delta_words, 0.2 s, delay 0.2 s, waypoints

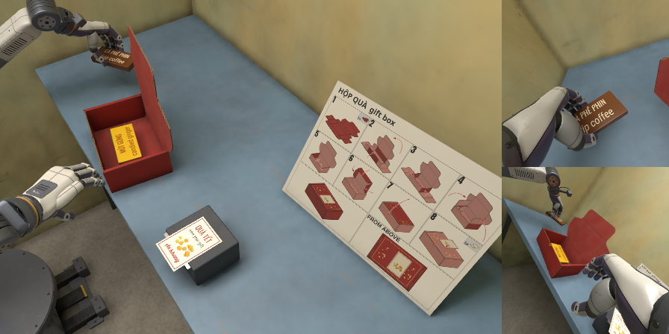R -348 643 476, 14 92 37, 33 -39 86, 60, tips 15 9 125, 21 84 125, 4 84 126, -12 85 122, -28 87 109. L -422 692 1039, 22 97 -4, -49 8 -87, 54, tips 15 -13 124, 21 -83 125, 4 -82 125, -13 -80 121, -28 -79 109. Camera 1604, 0 76 65, 100 1 0

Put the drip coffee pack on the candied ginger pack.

R right 0 tipaway 0 open 1t500500500i500500500m500500500r500500500l500500500 L left 31 up 15 near 101 tipaway 3 cw 22 tipright 3 close 15t500474495i500514499m500508499r500504499l500500500
